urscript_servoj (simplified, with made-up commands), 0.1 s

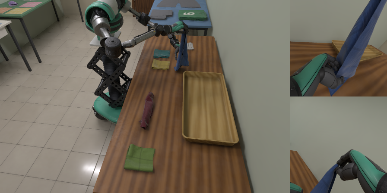R joints 62 60 -63 111 23 -18 52, 596 -117 1101, 61 39 -69, 58 37 72, 0, tips 14 46 121, 20 55 125, 4 52 123, -12 51 122, -28 52 109. L joints 52 17 -65 63 92 -25 20, 579 -96 869, -17 -80 -57, -98 20 0, 26, tips 15 -26 124, 21 -67 125, 4 -67 125, -13 -68 122, -28 -69 109. Torso joints 300. Base. Camera 526 -1473 1680, -13 74 -66, 99 14 -3
right: servoj([1.0766, 1.0557, -1.0924, 1.9452, 0.4032, -0.3126, 0.9126])
right: rq_move(255)
right: set_thumb([0.014, 0.046, 0.121])
right: set_index([0.020, 0.055, 0.125])
right: set_middle([0.004, 0.052, 0.123])
right: set_ring([-0.012, 0.051, 0.122])
right: set_little([-0.028, 0.052, 0.109])
left: servoj([0.9108, 0.2988, -1.1298, 1.1072, 1.6034, -0.4408, 0.3452])
left: rq_move(186)
left: set_thumb([0.015, -0.026, 0.124])
left: set_index([0.021, -0.067, 0.125])
left: set_middle([0.004, -0.067, 0.125])
left: set_ring([-0.013, -0.068, 0.122])
left: set_little([-0.028, -0.069, 0.109])
set_torso([0.300])
set_base([0.000, 0.000, 0.0000])

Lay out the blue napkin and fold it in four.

right: set_thumb([0.018, 0.059, 0.115])
right: set_index([0.020, 0.045, 0.120])
right: set_middle([0.004, 0.051, 0.122])
right: set_little([-0.027, 0.053, 0.109])
left: servoj([0.9104, 0.3002, -1.1300, 1.1085, 1.6033, -0.4404, 0.3457])
left: rq_move(191)
left: set_thumb([0.015, -0.028, 0.124])
left: set_index([0.021, -0.065, 0.125])
left: set_middle([0.004, -0.065, 0.125])
left: set_ring([-0.013, -0.066, 0.122])
left: set_little([-0.028, -0.067, 0.109])
